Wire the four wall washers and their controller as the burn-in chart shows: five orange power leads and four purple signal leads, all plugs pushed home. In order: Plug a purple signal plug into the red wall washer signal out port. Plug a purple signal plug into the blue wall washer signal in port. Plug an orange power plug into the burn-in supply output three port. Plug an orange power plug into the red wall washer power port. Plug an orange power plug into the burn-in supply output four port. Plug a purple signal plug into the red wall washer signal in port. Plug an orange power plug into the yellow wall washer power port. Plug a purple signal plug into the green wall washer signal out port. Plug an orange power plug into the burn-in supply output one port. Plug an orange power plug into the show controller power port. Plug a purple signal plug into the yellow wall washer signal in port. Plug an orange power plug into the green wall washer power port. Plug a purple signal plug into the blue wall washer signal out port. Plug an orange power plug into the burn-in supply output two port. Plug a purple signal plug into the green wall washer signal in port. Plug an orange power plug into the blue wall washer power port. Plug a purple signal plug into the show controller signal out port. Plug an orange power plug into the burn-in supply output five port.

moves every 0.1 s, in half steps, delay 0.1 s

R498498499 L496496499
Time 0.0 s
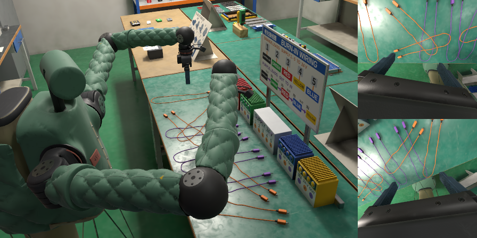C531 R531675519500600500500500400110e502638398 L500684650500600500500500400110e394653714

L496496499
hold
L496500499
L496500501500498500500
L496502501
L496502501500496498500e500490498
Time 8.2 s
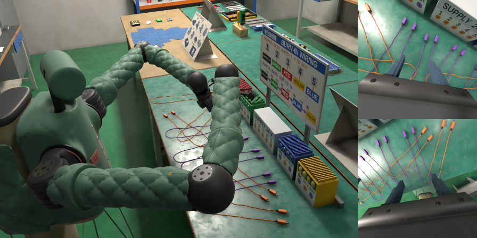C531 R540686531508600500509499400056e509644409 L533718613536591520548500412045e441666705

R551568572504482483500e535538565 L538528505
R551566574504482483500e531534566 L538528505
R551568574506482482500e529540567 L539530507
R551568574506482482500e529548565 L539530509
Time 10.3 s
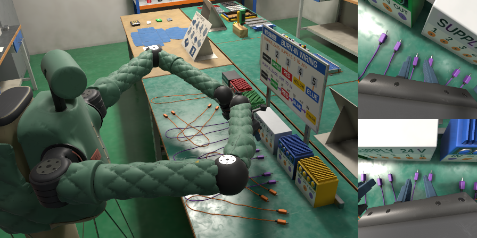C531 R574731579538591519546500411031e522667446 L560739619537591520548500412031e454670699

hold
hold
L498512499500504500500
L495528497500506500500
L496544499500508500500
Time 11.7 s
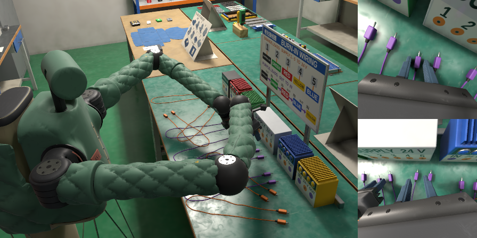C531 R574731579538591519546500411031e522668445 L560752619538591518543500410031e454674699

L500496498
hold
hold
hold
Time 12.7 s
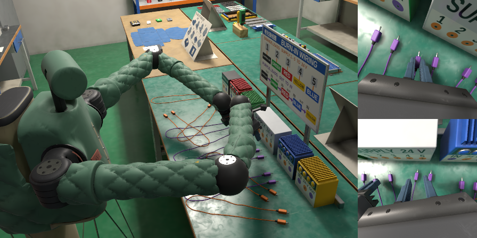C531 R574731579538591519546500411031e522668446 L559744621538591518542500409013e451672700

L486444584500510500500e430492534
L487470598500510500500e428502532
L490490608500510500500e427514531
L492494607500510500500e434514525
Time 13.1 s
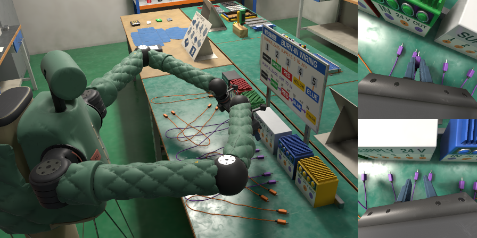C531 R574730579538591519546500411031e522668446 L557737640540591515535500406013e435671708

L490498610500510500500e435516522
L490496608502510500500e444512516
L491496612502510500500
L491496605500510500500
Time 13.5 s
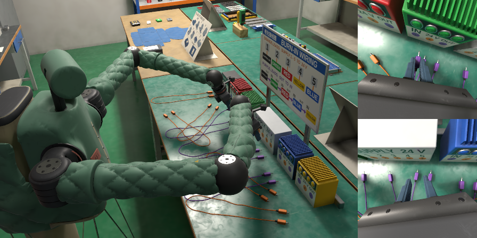C531 R574731579538591519546500411031e522668445 L555737663541591512528500404013e420674712

L499496601500510500500
L506498591502508500500
L519498567
L525498541500502500500
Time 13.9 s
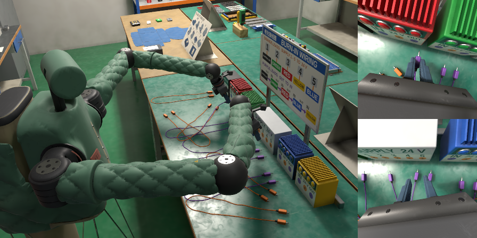C531 R574731579538591519546500411031e522668445 L557737682541591510522500403013e413676714

L517496518
hold
hold
hold
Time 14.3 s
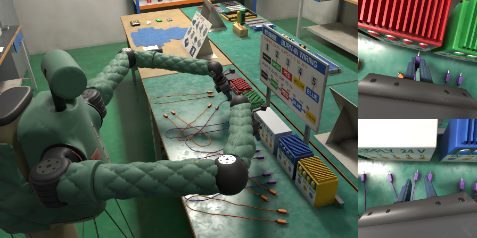C531 R574731579538591519546500411031e522668445 L559737684541591509522500402013e414676714

hold
L500498498
hold
hold
hold
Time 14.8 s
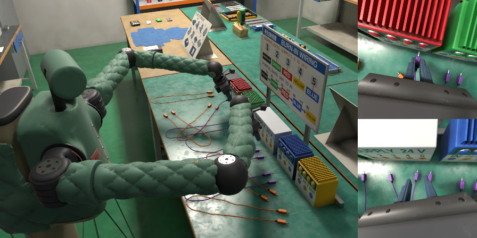C531 R574731579538591519546500411031e522668445 L559738684541591509522500402013e415676714

L498508499
L500522498501500498500
L501530498
L501524498
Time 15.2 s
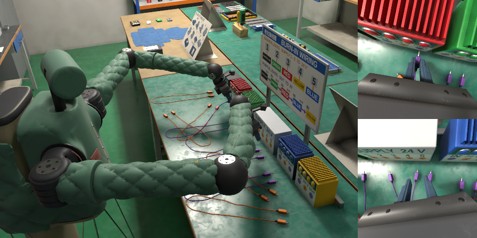C531 R574731579538591519546500411031e522668445 L560742684542590510522500402013e415676713

L502514500
L504502499
L508496500
L515496500e531492492
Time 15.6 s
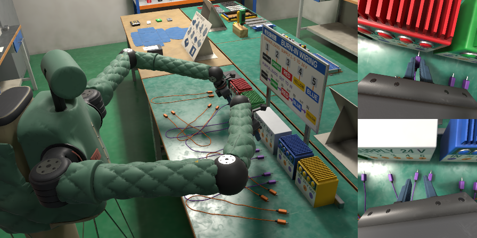C531 R574731579538591519546500411031e522668445 L561744684542590510522500402013e417677713

L519496503
L522494505
L524498504
L521498503
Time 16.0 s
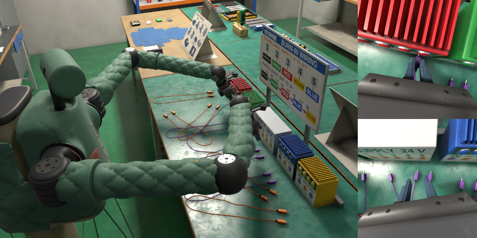C531 R574730579538591519546500411031e522667445 L564744685541591510522500402013e420675712

L519498503
hold
hold
hold
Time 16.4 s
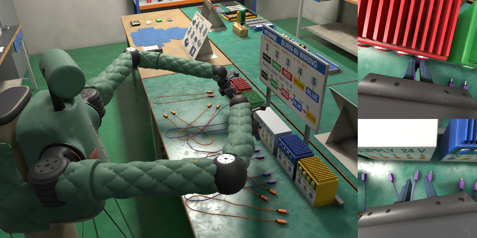C531 R574730579538591519546500411031e522667446 L565744685540591509522500402013e421675712

L502498500
L495498497
L493498498
hold
hold
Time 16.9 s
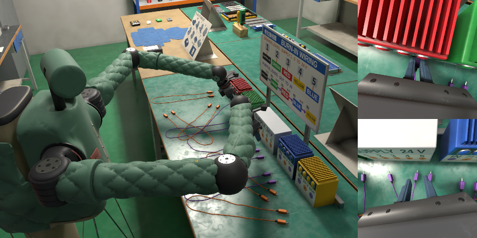C531 R574731579537591519545500411031e522667445 L565744685542590510522501403013e420675712

L497498495498502500518
hold
hold
hold
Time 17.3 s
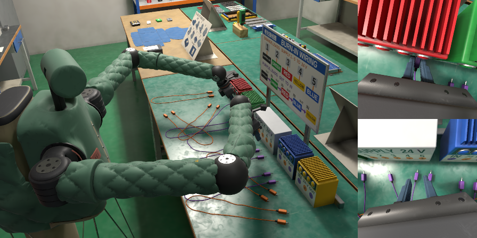C531 R574731579538591519546500411031e522667445 L565744685542590509521500402031e420676712

R497498503 L491484498
R493500514500498500500 L483466496
R491500529500496500500 L476456496500492500500
R488502542500494500500 L474458496502478500500
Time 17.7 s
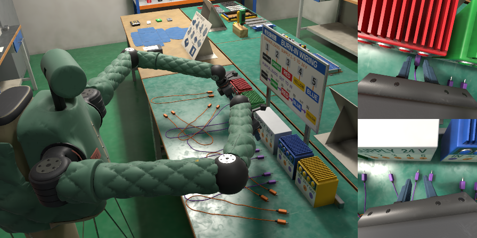C531 R573731581537591520546500411031e522668448 L562740685542590509522500402031e417675713

R487504547500492500500 L475470500500468500500
R489508548500492500500 L476476502500466500500
R489508548500492500500 L474482504500464502500
R487508549502492500500 L472486505500464502500
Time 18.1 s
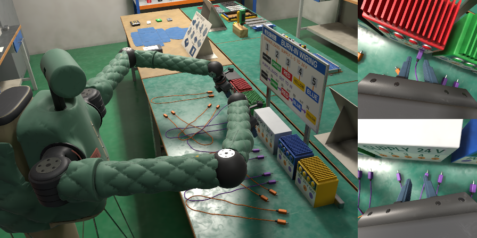C531 R572733591536591521551500414031e523669457 L558735685539590518542500409031e415675713

R487508547502492500500 L473490507500464500500
R487510547500494500500 L471494509500464500500
R486512545500494498500 L471498509500464500500
R490512542500494498500 L471500509500464500500
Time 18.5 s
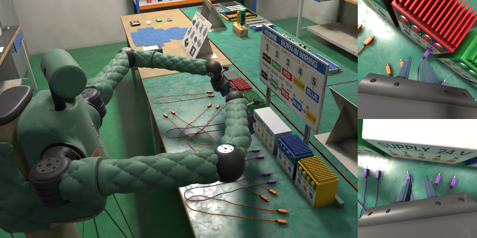C531 R569735601535591523555500416031e523671466 L552734688533591527564500423031e414675714

R492510533500494500500 L473502509500466500500
R494508524 L473504507500466502500
R493506514 L473506507500466502500
L477506506502468500500
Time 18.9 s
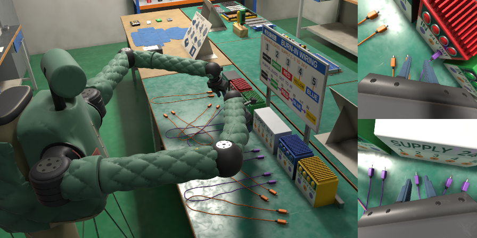C531 R568738607534591524558500418031e523673471 L547736690525591534581500442031e414676714

L477508508502474500500
R498496499 L477510508500482500500
L483508504500490500500
L490502500
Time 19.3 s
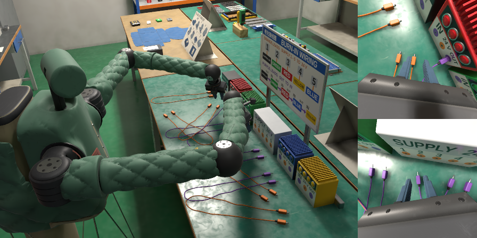C531 R568738608534591524558500418031e523673471 L543738692519591538590500456031e413676714

hold
hold
hold
hold
R498512499502504500500 L498512499
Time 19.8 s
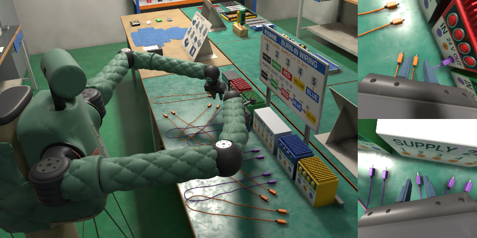C531 R568738608534591524558500418031e523673471 L542739692519590538590500456031e413676714

R495528497502508500500 L497528497
R495544497500512500500 L497542497
R496548499500512498500 L497548497
R496542499500508498500 L497542497
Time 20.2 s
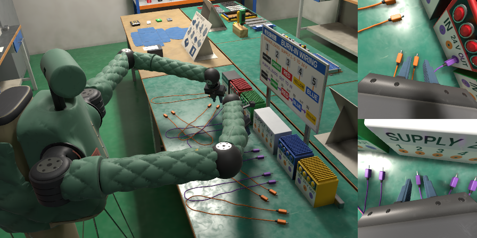C531 R568745608536591522552500415031e523677472 L542746691518590538590500456031e414677714

R496532499e500522516 L497532497e519496495
R497516497e498528517 L497516497
R497508497 L500504498
hold
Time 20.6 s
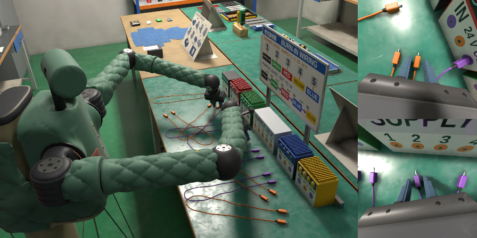C531 R567752608537591521550500414031e523680473 L542752691519590538590500456031e415676713

hold
hold
R498496499500500500469 L498496499498500500469
L498496499
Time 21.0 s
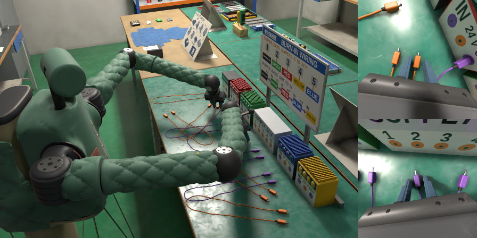C531 R567752608537591521550500414031e523680473 L542752691519590538590500456031e415676713

hold
hold
hold
hold
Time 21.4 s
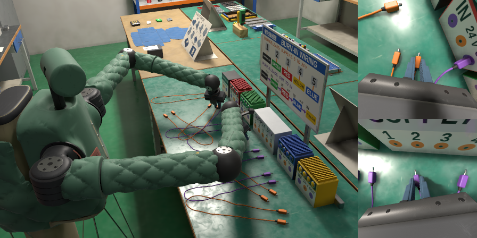C531 R567752608537591521550500414013e523680473 L542752691518591538590500456013e415676713

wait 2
R497482497 L497472495e508510498
R497466495 L499448488502502500500
R497448488500502500500 L504430466502512500500
R499438480500506500500 L514424441500522500500
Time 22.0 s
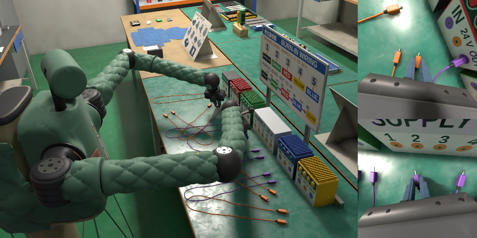C531 R567749607537591521550500414013e523678472 L542747690519591538589500455013e414677714

R503444462500508500500 L524442416500526500500
R510456450500510500500 L530468404500528500500
R514470441500510500500 L534488399500528500500e567488481
R516480438500510500500 L535494394500528500500
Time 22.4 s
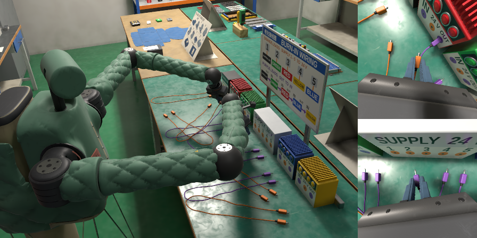C531 R568738600538591519545500411013e523673464 L547737673526591534579500439013e423674712

R516488434500510500500 L535494394500528500500
R516490434500510500500 L535496394500530500500
R516494434500512500500 L534498397500528500500
R517496436500512500500 L534498397500528500500e575490471
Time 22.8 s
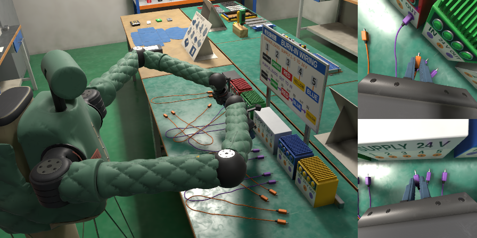C531 R572737587539590516539500408013e523671453 L555737652532591528566501424013e436673707

R518498434500510500500 L534496397498528500500e578490466
R518498434500510500500 L535496394498528500500e574492467
R518498434500510500500 L535498394500528498500e577498462
R520498433500510500500 L537496394500530498500e577496460
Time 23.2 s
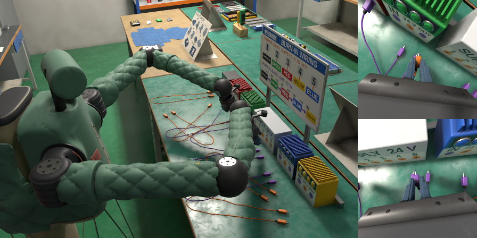C531 R576737573540590513531500405013e522671443 L563737631536591521549500413013e450671701

R521496435500510500500 L536494396500528500500e578494456
R523498436500510500500 L536496398500528500500e579498451
R528500446500510500500 L538498406500526500500e573500453
R532498455500508500500 L542496421498524499500
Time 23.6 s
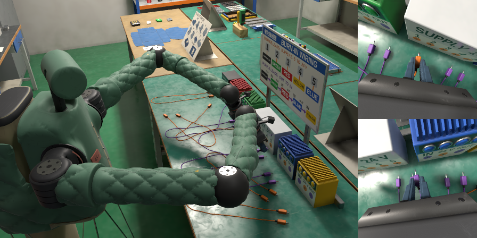C531 R581737560541591511525500403013e521671434 L570737610540591514531501405013e464669692

R528498472 L542498444500516498500
R523498486 L536500470
R513498495 L522500488500502500500
L507498496
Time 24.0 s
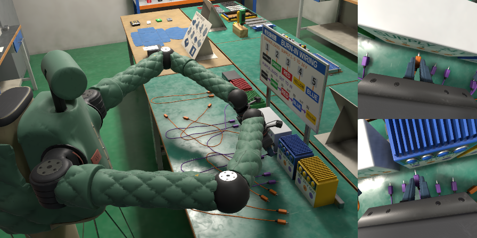C531 R587737556541591510522500402013e520671432 L579738600541591510522500402013e472669687

hold
hold
hold
R500496498
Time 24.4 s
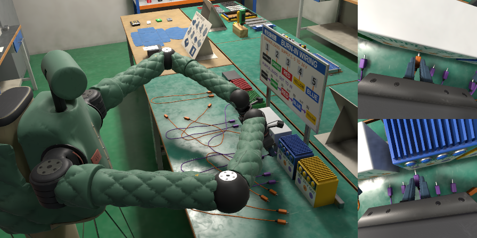C531 R588737555541591509522500402013e520671432 L579738600541591509522500402013e472669687

hold
hold
hold
hold
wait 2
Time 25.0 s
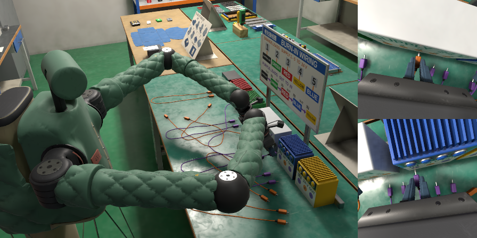C531 R588737555541591509522500402013e520671432 L579738600541591509522500402013e472669687

R498510499500502498500 L498508499500500502500
R498524499501502496500 L496522499499500502500
R498530500 L498528499
R500522500 L500522500
R502512500 L501512498
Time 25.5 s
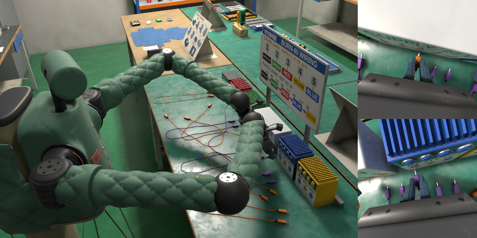C531 R588742556543590509521500402013e521674433 L579742600540591509522500402013e472672687

R504506499 L504504499
R508500500 L508498500e517498485
R513498501 L513498503e516498488
R517496504 L515496502
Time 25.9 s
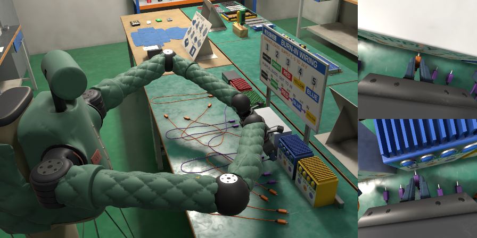C531 R589744556543590509521500402013e521675434 L581744600540591509522500402013e473671686

R522494505 L517496502
R524498504 L519496503
R523498502 L521496503
R519498503 L519496503
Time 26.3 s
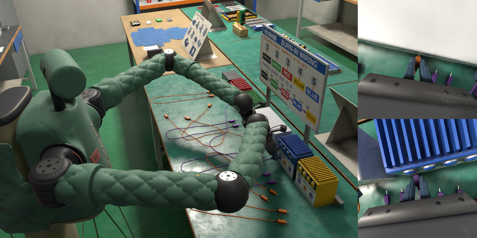C531 R593744557542590509521500402013e521675436 L583744601539592508521500402013e475671685

R513498501
hold
hold
R503498497 L504496499
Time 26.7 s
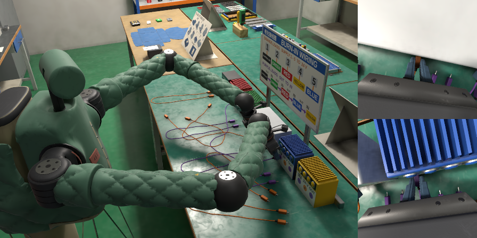C531 R593744557542590509521500402013e521675437 L584744601539592508522500402013e475672685

R495498497 L495496497
hold
R495496497
hold
